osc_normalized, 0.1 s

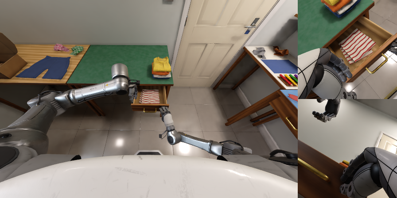R 502 -100 732, 88 24 -42, 41 11 91, 5, tips 17 40 134, 25 62 135, 7 61 135, -11 61 131. L 496 105 903, -43 0 -90, -89 16 42, 31, tips 15 -27 134, 25 -74 135, 7 -74 135, -11 -74 132. Base. Head 0 56. Camera 125 0 1459, 56 0 -83, 0 -100 0

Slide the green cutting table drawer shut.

[0.054, -0.003, 0.000, 0.000, 0.000, 0.000, 0.90, 0.000, 0.000, 0.000, 0.000, 0.000, 0.000, 0.000, 0.000, 0.000, 0.000, 0.000, 0.000, 0.000, 0.000, 0.000, 0.000, 0.000, 0.000, 0.41, 0.000, 0.000, 0.000, 0.000, 0.000, 0.000, 0.000, 0.000, 0.000, 0.000, 0.000, 0.000, 0.000, 0.000, 0.000, 0.000, 0.000]
